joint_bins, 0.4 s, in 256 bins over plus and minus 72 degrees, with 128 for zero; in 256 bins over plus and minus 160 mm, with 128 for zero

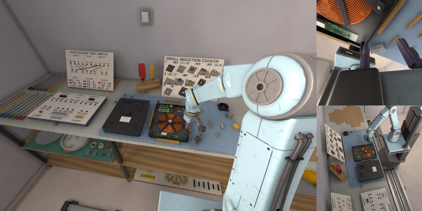R joints -4 18 14 120 -19 51 -34, 451 108 87, -1 0 -100, 66 -75 -1, 58. Torso joints 403. Base. Camera 23 198 597, 74 12 -67, 16 -99 0

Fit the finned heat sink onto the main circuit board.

137 119 131 151 133 112 106 206 128 128 128 128
